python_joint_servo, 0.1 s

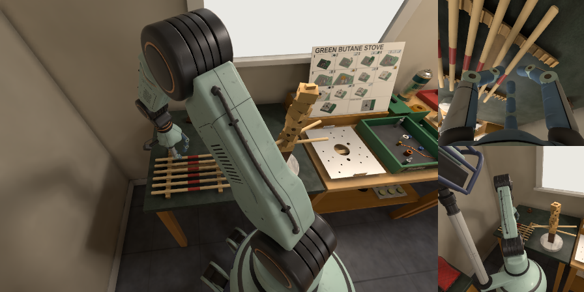R joints 10 29 101 -8 46 41, 440 -118 60, -13 -11 -98, 71 -70 -1, 25, tips 0 -21 147, 18 10 147, -18 10 147. Torso joints 220. Base. Head -52 51. Camera 22 150 682, 39 -49 -78, -79 -62 0
arm.servo_j([0.178, 0.512, 1.764, -0.144, 0.809, 0.710])
arm.gripper.move(0.025)
arm.move_thumb(0.000, -0.021, 0.147)
arm.move_index(0.018, 0.010, 0.147)
arm.move_middle(-0.018, 0.010, 0.147)
torso.move(0.220)
base.move(0.000, 0.000, 0.000)
head.move(-0.907, 0.891)

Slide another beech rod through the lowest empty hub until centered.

arm.servo_j([0.164, 0.538, 1.736, -0.151, 0.808, 0.747])
